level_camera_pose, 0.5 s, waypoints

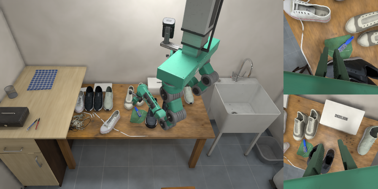R 278 1183 1647, -19 94 29, 83 0 56, 39. L -30 1367 1340, -30 94 16, 55 3 83, 15. Base. Camera 2363, 2 68 73, 100 -3 0
R569796662481594529583500556039 L492842585470594516555503583015 B500500500

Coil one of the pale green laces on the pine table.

L492842585470594516555503583014 B596551500
